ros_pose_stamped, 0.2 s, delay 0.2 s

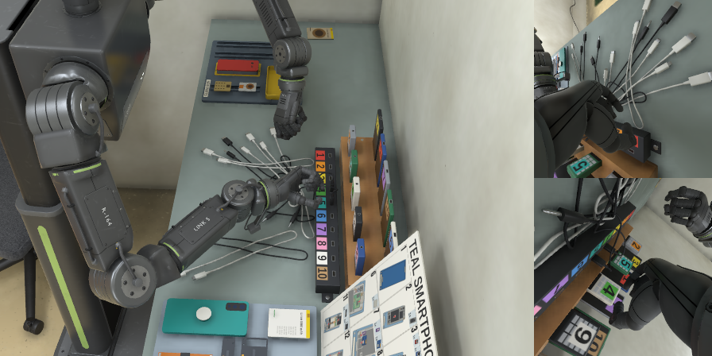R 520 -32 105, 98 -12 -14, 12 99 0, 13, tips 14 21 91, 14 58 91, 5 37 63, -9 34 55, -18 32 50. L 444 195 80, 48 6 -88, 54 77 34, 12, tips 14 -22 90, 14 -57 92, 6 -37 62, -8 -34 55, -18 -32 50. Base. Camera 492 -991 1109, -7 70 -71, 99 11 0
right_pose: {position: {x: 0.5201, y: -0.0320, z: 0.1050}, orientation: {x: 0.043, y: 0.753, z: -0.040, w: 0.655}}
right_gripper: {position: 0.0133}
right_thumb: {thumb_x: 0.0139, thumb_y: 0.0213, thumb_z: 0.0906}
right_index: {index_x: 0.0142, index_y: 0.0577, index_z: 0.0912}
right_middle: {middle_x: 0.0053, middle_y: 0.0366, middle_z: 0.0626}
right_ring: {ring_x: -0.0086, ring_y: 0.0338, ring_z: 0.0554}
right_little: {little_x: -0.0177, little_y: 0.0323, little_z: 0.0496}
left_pose: {position: {x: 0.4438, y: 0.1952, z: 0.0797}, orientation: {x: 0.324, y: 0.913, z: 0.110, w: 0.221}}
left_gripper: {position: 0.0120}
left_thumb: {thumb_x: 0.0142, thumb_y: -0.0223, thumb_z: 0.0902}
left_index: {index_x: 0.0142, index_y: -0.0569, index_z: 0.0918}
left_middle: {middle_x: 0.0057, middle_y: -0.0369, middle_z: 0.0621}
left_ring: {ring_x: -0.0084, ring_y: -0.0338, ring_z: 0.0554}
left_little: {little_x: -0.0181, little_y: -0.0325, little_z: 0.0502}
base: {forward: 0.0000, left: 0.0000, turn_left: 0.000}

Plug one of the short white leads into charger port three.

right_pose: {position: {x: 0.5203, y: -0.0320, z: 0.1049}, orientation: {x: 0.043, y: 0.753, z: -0.039, w: 0.655}}
right_gripper: {position: 0.0134}
right_thumb: {thumb_x: 0.0138, thumb_y: 0.0206, thumb_z: 0.0904}
right_index: {index_x: 0.0141, index_y: 0.0582, index_z: 0.0910}
right_middle: {middle_x: 0.0053, middle_y: 0.0363, middle_z: 0.0629}
right_ring: {ring_x: -0.0086, ring_y: 0.0339, ring_z: 0.0556}
right_little: {little_x: -0.0174, little_y: 0.0323, little_z: 0.0496}
left_pose: {position: {x: 0.4255, y: 0.2099, z: 0.0631}, orientation: {x: 0.425, y: 0.895, z: 0.112, w: 0.074}}
left_gripper: {position: 0.0135}
left_thumb: {thumb_x: 0.0142, thumb_y: -0.0212, thumb_z: 0.0912}
left_index: {index_x: 0.0140, index_y: -0.0576, index_z: 0.0918}
left_middle: {middle_x: 0.0057, middle_y: -0.0369, middle_z: 0.0616}
left_ring: {ring_x: -0.0085, ring_y: -0.0338, ring_z: 0.0553}
left_little: {little_x: -0.0179, little_y: -0.0324, little_z: 0.0503}
base: {forward: -0.0001, left: -0.0002, turn_left: 0.000}
